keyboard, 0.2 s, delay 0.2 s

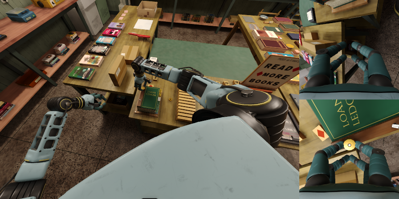R -64 622 471, 0 100 0, -53 -1 -85, 19, tips 18 -17 130, 19 19 131, -19 6 126, -19 -5 126. L -300 550 304, 33 80 51, -14 57 -81, 11, tips 19 13 131, 19 -14 131, -19 -14 131, -19 14 131. Base. Head -30 60. Camera 739, 0 87 50, 100 0 0

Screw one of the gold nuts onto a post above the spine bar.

R> d7 w1 e22 x15
